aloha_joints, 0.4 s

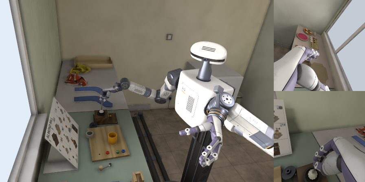R joints -12 35 32 111 32 -60 46, 486 -537 171, 47 22 -85, 63 -76 15, 0, tips 16 39 124, 24 52 125, 7 55 125, -10 42 57, -22 41 52. L joints 23 94 16 136 52 -98 147, 452 436 572, 92 -6 -39, -3 -100 7, 96, tips 15 12 123, 21 -106 124, 4 -106 125, -13 -107 122, -28 -104 102. Torso joints 831. Base. Camera 858 826 1040, -38 -79 -48, -92 40 8
[0.403, 1.637, 0.286, 2.381, 0.912, -1.703, 2.570, 1.00, 0.015, 0.012, 0.123, 0.021, -0.106, 0.124, 0.004, -0.106, 0.125, -0.013, -0.107, 0.122, -0.028, -0.104, 0.102, -0.205, 0.603, 0.565, 1.931, 0.564, -1.053, 0.798, 0.00, 0.016, 0.039, 0.124, 0.024, 0.052, 0.125, 0.007, 0.055, 0.125, -0.010, 0.042, 0.057, -0.022, 0.041, 0.052, 0.831, 0.000, 0.000, 0.000]

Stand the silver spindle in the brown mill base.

[0.403, 1.636, 0.286, 2.381, 0.912, -1.704, 2.570, 1.00, 0.015, 0.012, 0.123, 0.021, -0.106, 0.124, 0.004, -0.106, 0.125, -0.013, -0.107, 0.122, -0.028, -0.104, 0.102, -0.207, 0.595, 0.560, 1.922, 0.559, -1.037, 0.792, 0.00, 0.014, 0.044, 0.123, 0.023, 0.052, 0.125, 0.006, 0.050, 0.123, -0.010, 0.043, 0.057, -0.022, 0.041, 0.052, 0.831, 0.000, 0.000, 0.000]
